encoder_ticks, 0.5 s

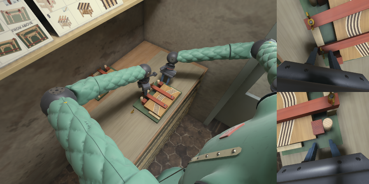R joints 39 64 -64 102 86 -65 -70, 654 -384 45, -6 37 -93, 99 16 0, 40. L joints 81 7 -111 91 79 -68 -25, 667 -185 90, 0 0 -100, -92 38 0, 36. Torso joints 900. Base. Camera 199 224 914, 48 -36 -80, -66 -75 -5
2494,2772,1325,3204,3031,1303,1250,40,2972,2131,784,3087,2952,1271,1766,36,900,0,0,2048

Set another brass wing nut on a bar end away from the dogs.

2490,2767,1320,3197,3023,1309,1249,40,2982,2135,790,3096,2961,1264,1759,40,900,0,0,2048
